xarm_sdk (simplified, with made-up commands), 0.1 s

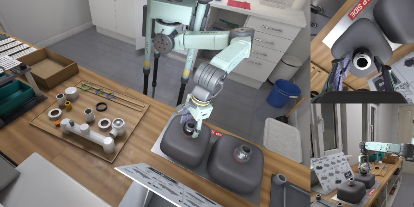R 651 223 125, 0 1 -100, 79 62 0, 64. Base. Camera 1087 167 659, -68 -15 -72, -29 95 7
arm.set_servo_cartesian([651.4, 222.7, 124.8, 179.9, -0.3, 128.0])
arm.set_gripper_position(452)
base.move(0.0, 0.0, 0.0)

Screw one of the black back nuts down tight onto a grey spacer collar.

arm.set_servo_cartesian([651.5, 222.7, 125.0, 179.8, 0.2, 155.5])
base.move(-0.1, 0.2, 0.0)
